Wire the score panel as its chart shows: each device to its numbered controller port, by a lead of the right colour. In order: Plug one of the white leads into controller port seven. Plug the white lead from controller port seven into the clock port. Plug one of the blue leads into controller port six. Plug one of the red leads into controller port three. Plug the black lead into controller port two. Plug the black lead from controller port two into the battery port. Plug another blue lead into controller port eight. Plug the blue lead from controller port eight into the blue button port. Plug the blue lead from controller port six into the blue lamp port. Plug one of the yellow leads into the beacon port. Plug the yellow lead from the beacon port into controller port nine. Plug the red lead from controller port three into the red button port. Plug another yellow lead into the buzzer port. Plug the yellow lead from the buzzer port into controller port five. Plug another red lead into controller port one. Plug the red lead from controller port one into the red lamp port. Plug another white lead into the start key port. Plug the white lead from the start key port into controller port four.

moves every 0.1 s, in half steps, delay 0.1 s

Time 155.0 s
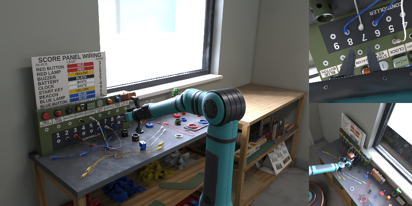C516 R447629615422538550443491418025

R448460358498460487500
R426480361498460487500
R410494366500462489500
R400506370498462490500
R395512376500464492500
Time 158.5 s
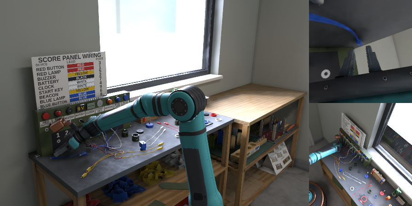C516 R374658559419558486517500401025

hold
R503502500
R503498500500500500475
hold
hold
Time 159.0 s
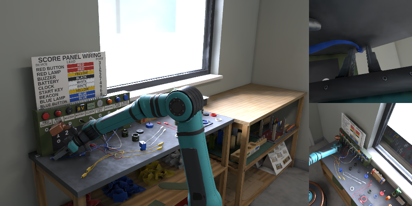C516 R374661559419558486517500401014

hold
hold
hold
R513474498500502500500
R525450497501504499500
R554422491501510493500
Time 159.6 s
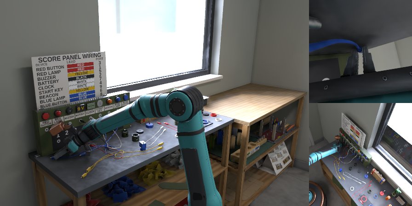C516 R374660559420558486517500401011

R583408486501518487500
R612406486503524483500
R630414492503530480500
R639428515501532482500
R642442540501534484500
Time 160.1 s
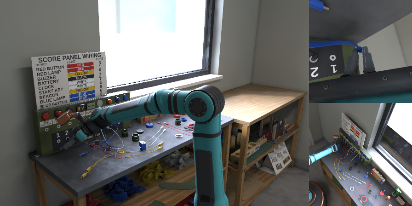C516 R391644556424564497504500400011

R642454566500532486500
R640464583500532489500
R634468594500530492500
R630474601500528494500
R626478606501526496500
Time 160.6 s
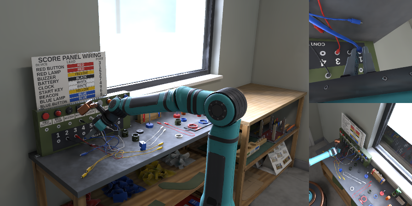C516 R418636571430570512483500402011

R622482610500526497500
R618484611500526497500
R613486613501526499500
R612486614501524499500
R611486616501524499500
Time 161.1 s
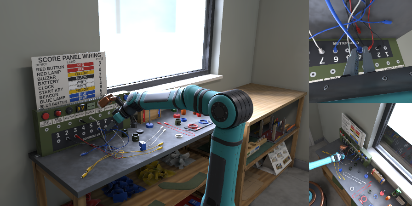C516 R438633589433571522468499405011

R611486621501524501500
R609486626501526501500
R605486630503528503500
R600484636503530503500
R590484643506532506500
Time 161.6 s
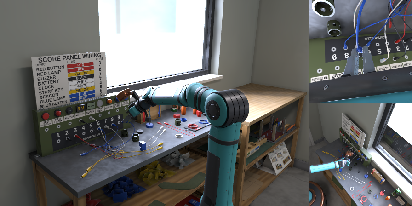C516 R459631614437570534452499412011

R574482650507532507500
R538484656510534513500
R500486656514534517500
R467488643514530517500
R450490624514524514500
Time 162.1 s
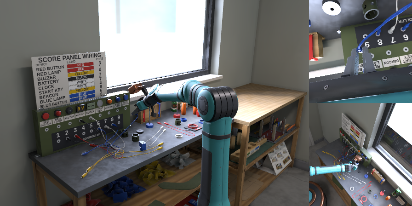C516 R467628639440564548437499423011

R449492593
R459496563507508507500
R474496536
hold
R494496506
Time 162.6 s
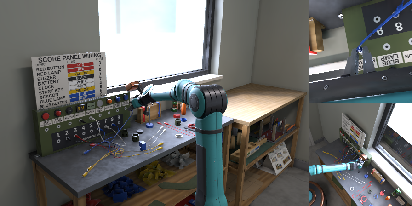C516 R459627655441558557430500428011

hold
hold
hold
hold
hold
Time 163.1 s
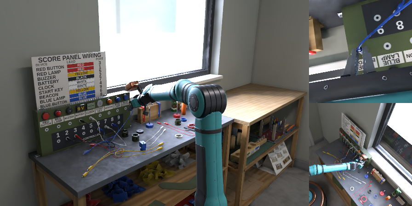C516 R459627655441557557430500428011

R500498497
R499498496
hold
hold
hold
hold
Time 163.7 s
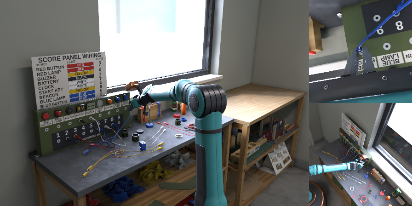C516 R459627655441558557430500428011

R493496504
R487496510501500499500
R480496517
R479498519
R479498519
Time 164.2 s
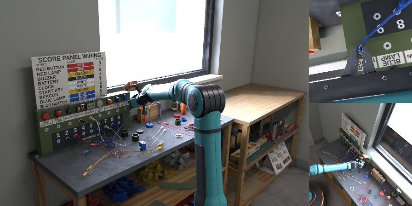C516 R456627657441558557430500428011

R480498517
R482498516
hold
R496498504
R501496499
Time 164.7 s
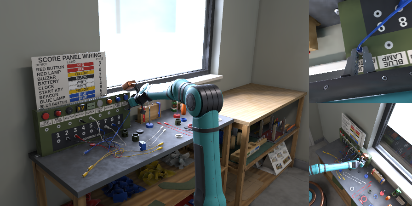C516 R455627658442559556431500428011

R503496497
hold
hold
hold
hold
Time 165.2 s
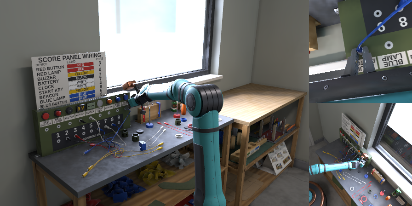C516 R455627658441558557430500428011

R503496497500500500514
hold
hold
R500498497
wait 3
R515490481
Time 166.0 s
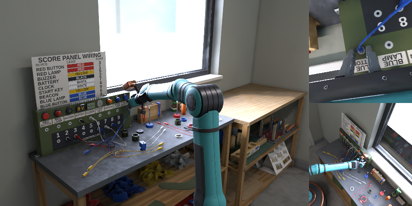C516 R455627658442558557430500428025

R531480463500496500500
R553468431500490500500
R566462403500480500511
R568466382499470499500
R556470368499460499500
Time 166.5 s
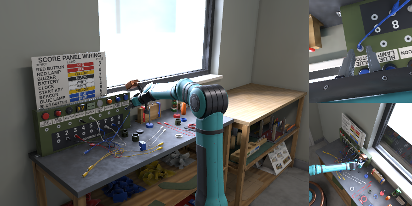C516 R461624651439558555433500426035

R526480364497452497500
R492484362497448497500
R460488363497446497500
R434492364497446497500
R416494368500446497500
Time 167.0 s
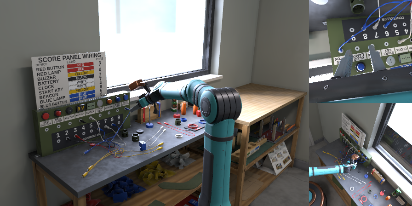C516 R464620624427559533459500409036

R402496371500446497500
R393498374499446499500
R388502377497446497500
R389508381497446497500
R392512387499444496500
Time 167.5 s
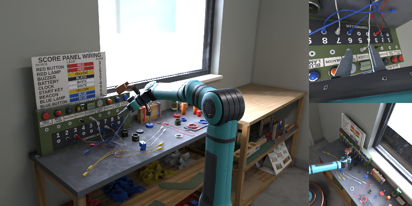C516 R448620603421561510488501401036

R402524397500444497500
R411536408500444497500
R415554423499448499500
R416564435499452499500
R414580448499466499500
